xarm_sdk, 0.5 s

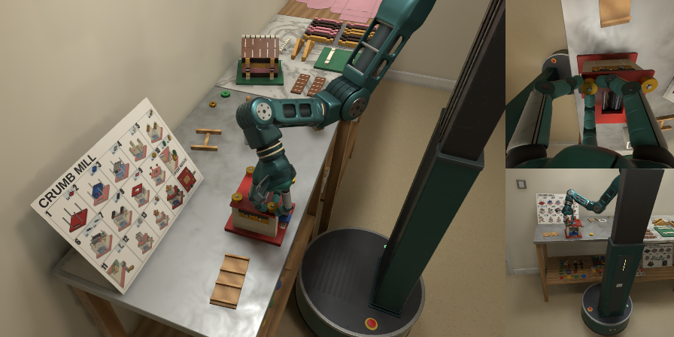R 282 385 993, 0 0 -100, 87 -49 0, 24, tips 0 -21 153, 17 10 153, -18 10 153. Base. Camera 89 965 1700, 28 -67 -69, -92 -39 0
arm.set_servo_cartesian([282.3, 385.3, 993.1, 179.8, 0.0, 60.4])
arm.set_gripper_position(137)
arm.move_thumb(0.0, -20.7, 152.6)
arm.move_index(16.8, 9.7, 152.9)
arm.move_middle(-17.8, 10.3, 152.7)
base.move(0.0, 0.0, 0.0)

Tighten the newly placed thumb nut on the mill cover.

arm.set_servo_cartesian([281.6, 384.3, 993.1, 179.7, -0.1, 8.3])
arm.set_gripper_position(38)
arm.move_thumb(0.0, -8.5, 147.8)
arm.move_index(2.8, 1.2, 145.3)
arm.move_middle(-3.5, 1.5, 145.1)
